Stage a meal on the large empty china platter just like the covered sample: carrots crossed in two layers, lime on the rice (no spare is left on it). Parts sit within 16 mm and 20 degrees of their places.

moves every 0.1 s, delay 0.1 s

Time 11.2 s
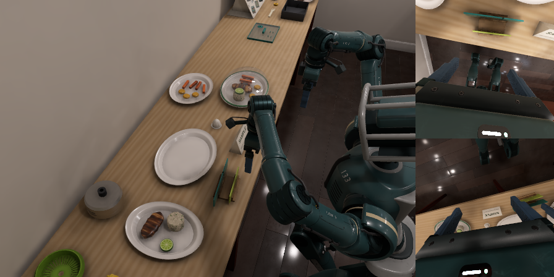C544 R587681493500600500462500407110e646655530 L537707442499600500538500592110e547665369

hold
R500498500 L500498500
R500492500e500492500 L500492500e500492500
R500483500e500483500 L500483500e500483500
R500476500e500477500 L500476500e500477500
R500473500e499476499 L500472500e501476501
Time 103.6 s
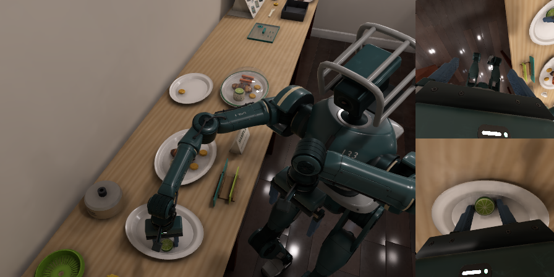C544 R466757393500600500401500488048e497690460 L551683370499600499436500576110e621642346

hold
R499493501
R499481503
R500469511
R501463525
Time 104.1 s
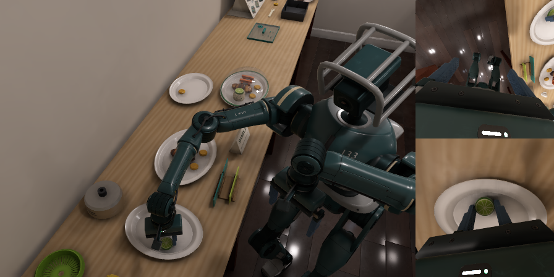C544 R466752394500600500401500488041e496686463 L551683370499600499436500576110e621642346

R501466539
R502475549
R502484554e495487553
R502489556501500499500e500491556
R503494556e503497554
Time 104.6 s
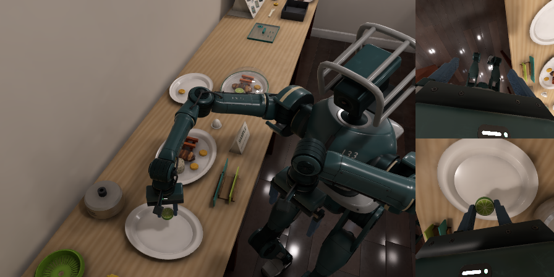C544 R467738417499600500401499488041e493677490 L551683370499600499436500576110e621642346

R503498557e506502554
R502499557e510503554
R502499557
R502499556
R502500556
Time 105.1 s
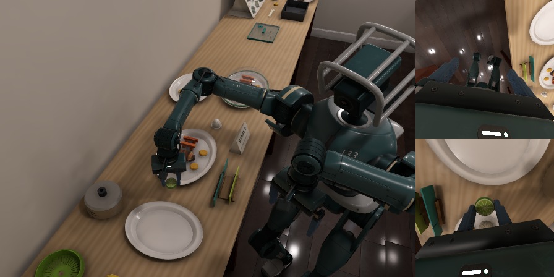C544 R468737447499600500401499487041e498680519 L551683370499600499436500576110e621642346

R502500556
R503501554
R502505545
R501511530
R501511516
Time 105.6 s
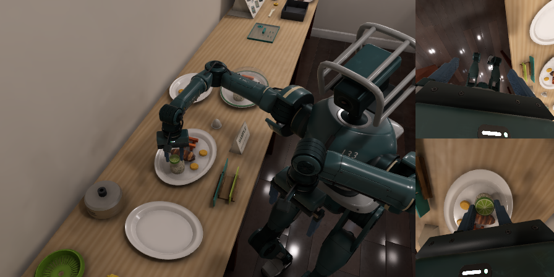C544 R469738474500600500401500487041e509687538 L551683370499600499436500576110e621642346

R500506506
hold
hold
R500500500
R501506500
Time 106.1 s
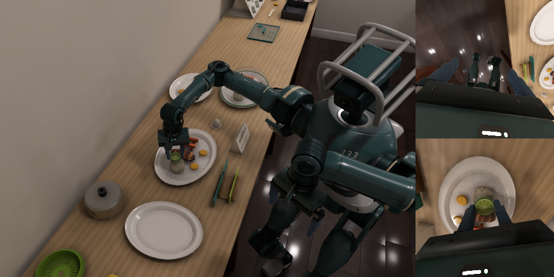C544 R469741477500600500401500487041e510688539 L551683370499600499436500576110e621642346

R502516500500499500500
R502519500
R501513500
R500506500
R500502500
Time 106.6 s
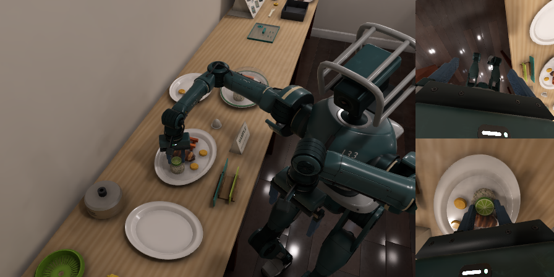C544 R469747477500600500401500487041e510689539 L551683370499600499436500576110e621642346

hold
R500500500
hold
hold
R500500500500500500511
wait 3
R500498500
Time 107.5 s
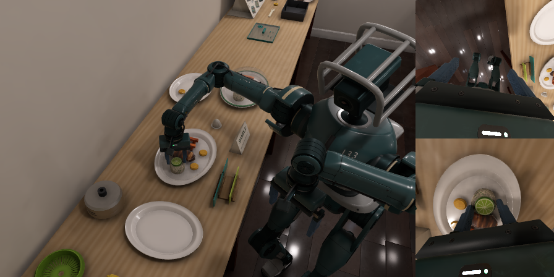C544 R469748477500600500401500487052e510689539 L551683370499600499436500576110e621642346

R500488500
R500475501
R500463504
R502456509
R504456518
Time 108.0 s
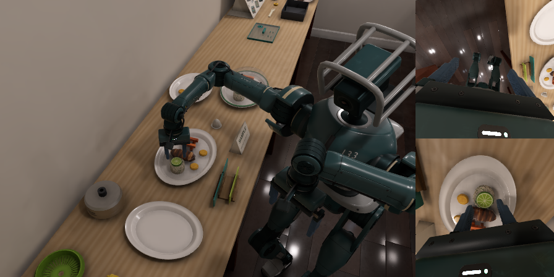C544 R469736478500600500401500487052e511688540 L551683370499600499436500576110e621642346

R506460527
R508467535
R509475537
R508484532
R506491523
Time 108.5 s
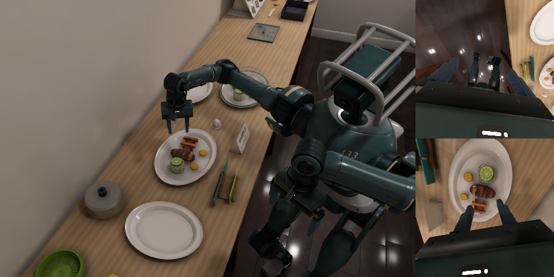C544 R473718494500600500401500486052e519692548 L551683370499600499436500576110e621642346

R503496512
R501499504
hold
hold
hold
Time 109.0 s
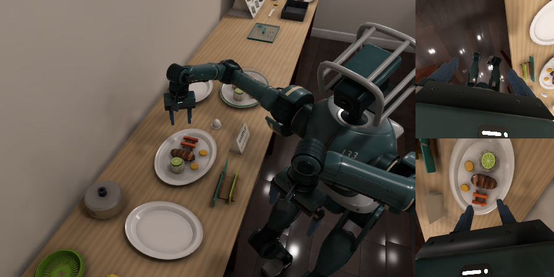C544 R474716498500600500401500486052e520693549 L551683370499600499436500576110e621642346

hold
hold
hold
hold
hold
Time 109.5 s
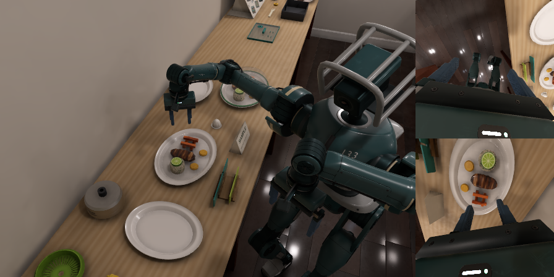C544 R474716498500600500401500486052e520693549 L551683370499600499436500576110e621642346

done
